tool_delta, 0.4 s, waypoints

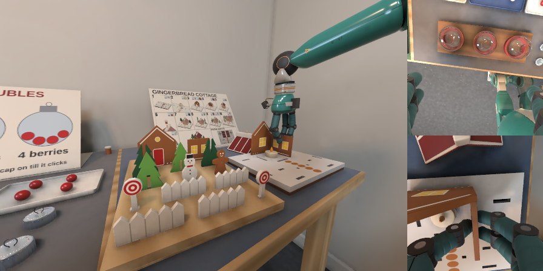R 267 92 456, 7 100 4, 88 -8 46, 1, tips 0 -10 144, 12 8 146, -12 8 146. L -416 -128 -57, 0 100 0, 83 0 56, 126, tips 0 75 145, 12 -74 147, -12 -74 147. Base. Head -34 10. Camera 168, 0 18 98, 100 0 0

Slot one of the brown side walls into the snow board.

R500500503500500500512t500493500i500508500m500508500 L500500500 E499501
